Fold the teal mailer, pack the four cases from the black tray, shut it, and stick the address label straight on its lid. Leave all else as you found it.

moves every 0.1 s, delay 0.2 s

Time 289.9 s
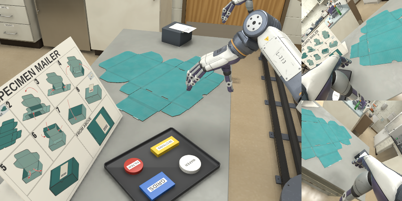C536 R597610548500600500403500524096t515488623i521606624m504606625r487607622l472604602e688595578 L548618430500600500597500476096t515512623i521394624m504394625r487393622l472396602e600595350

hold
B500498495
B500492481
B500485464
B501478449
B502474440
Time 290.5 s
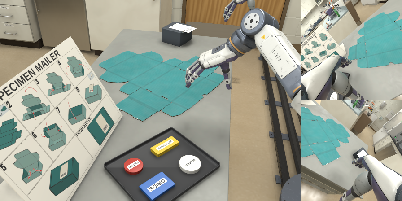C536 R603609557500600500404500529096t515488623i521606624m504606625r487607622l472604602e696595582 L549618441500600500596500471096t515512623i521394624m504394625r487393622l472396602e597595359

B503473436
B504474439
B504478447
B504484461
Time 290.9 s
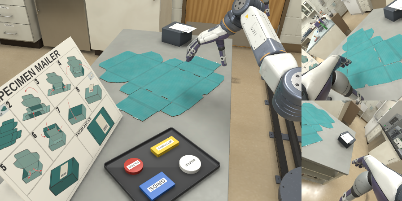C536 R630610587500600500412500547096t515488623i521606624m504606625r487607622l472604602e726595593 L555618484500600500588500453096t515512623i521394624m504394625r487393622l472396602e586595393

B503491478
hold
hold
hold
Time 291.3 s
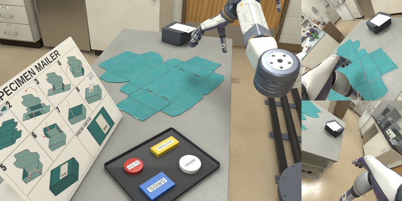C536 R643610597500600500415500553096t515488623i521606624m504606625r487607622l472604602e739595596 L559618501500600499584500446096t515512623i521394624m504394625r487393622l472396602e583595408

hold
hold
hold
hold
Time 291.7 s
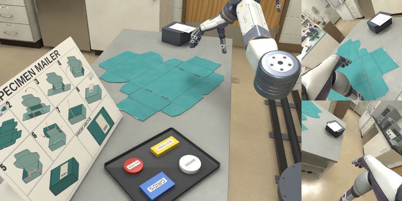C536 R642610597500600500415500553096t515488623i521606624m504606625r487607622l472604602e738595596 L559618500500600500585500447096t515512623i521394624m504394625r487393622l472396602e583595407

hold
hold
hold
Ri499500500m500495500r500499500
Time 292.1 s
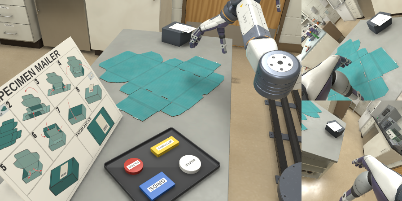C536 R642610597500600500415500553096t515488623i521606624m504606625r487607622l472604602e738595596 L559618500500600500585500447096t515512623i521394624m504394625r487393622l472396602e583595407

Ri497500500m500471496r500482501l500495503
Ri495500500m501446477r501452490l503467506
Ri495500500m502447460r502437461l507440489
Rm502468455r502456449l507442460
